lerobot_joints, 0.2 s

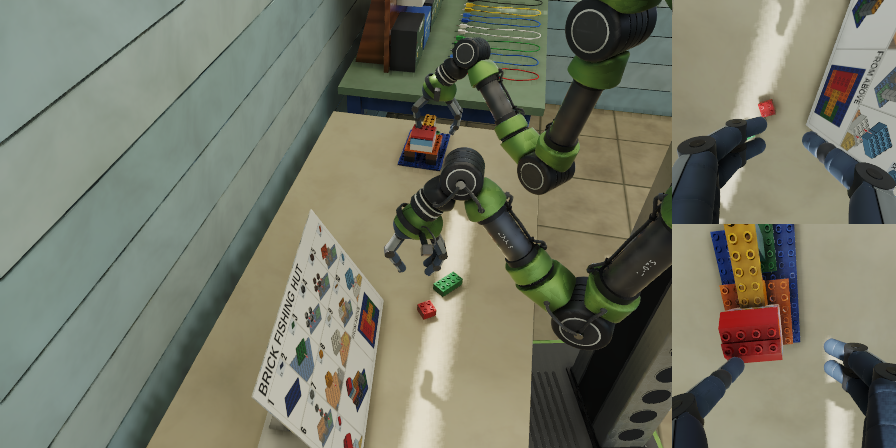R joints 57 2 128 24 -96 150, 338 -527 875, 0 -1 -100, -96 29 -1, 78, tips 0 -48 145, 12 47 147, -12 47 147. L joints -29 8 129 -19 -102 -160, 455 50 919, -1 0 -100, 100 1 -1, 35, tips 0 27 145, 12 -25 147, -12 -25 147. Torso joints 540. Base. Camera 575 803 1724, 3 -74 -67, -100 -1 -4
{"right_j1.pos": 56.5, "right_j2.pos": 2.3, "right_j3.pos": 127.6, "right_j4.pos": 24.4, "right_j5.pos": -95.9, "right_j6.pos": 150.3, "right_grip.pos": 62, "right_thumb_x.pos": 0.0, "right_thumb_y.pos": -48.0, "right_thumb_z.pos": 145.2, "right_index_x.pos": 11.5, "right_index_y.pos": 46.7, "right_index_z.pos": 146.6, "right_middle_x.pos": -11.5, "right_middle_y.pos": 47.0, "right_middle_z.pos": 146.7, "left_j1.pos": -29.4, "left_j2.pos": 8.3, "left_j3.pos": 129.4, "left_j4.pos": -19.1, "left_j5.pos": -101.5, "left_j6.pos": -160.0, "left_grip.pos": 27, "left_thumb_x.pos": 0.0, "left_thumb_y.pos": 26.7, "left_thumb_z.pos": 145.4, "left_index_x.pos": 11.5, "left_index_y.pos": -24.9, "left_index_z.pos": 146.9, "left_middle_x.pos": -11.5, "left_middle_y.pos": -25.1, "left_middle_z.pos": 146.8, "t1.pos": 539.8, "forward.pos": 0.0, "left.pos": 0.0, "turn_left.pos": 0.0}

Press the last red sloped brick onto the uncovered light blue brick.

{"right_j1.pos": 57.7, "right_j2.pos": 0.9, "right_j3.pos": 128.1, "right_j4.pos": 25.1, "right_j5.pos": -96.2, "right_j6.pos": 149.1, "right_grip.pos": 62, "right_thumb_x.pos": 0.0, "right_thumb_y.pos": -48.3, "right_thumb_z.pos": 145.2, "right_index_x.pos": 11.5, "right_index_y.pos": 47.4, "right_index_z.pos": 146.6, "right_middle_x.pos": -11.5, "right_middle_y.pos": 47.4, "right_middle_z.pos": 146.7, "left_j1.pos": -29.4, "left_j2.pos": 8.3, "left_j3.pos": 129.3, "left_j4.pos": -19.1, "left_j5.pos": -101.5, "left_j6.pos": -160.0, "left_grip.pos": 27, "left_thumb_x.pos": 0.0, "left_thumb_y.pos": 27.3, "left_thumb_z.pos": 145.3, "left_index_x.pos": 11.5, "left_index_y.pos": -25.7, "left_index_z.pos": 146.9, "left_middle_x.pos": -11.5, "left_middle_y.pos": -25.2, "left_middle_z.pos": 146.8, "t1.pos": 539.8, "forward.pos": 0.0, "left.pos": 0.0, "turn_left.pos": 0.0}
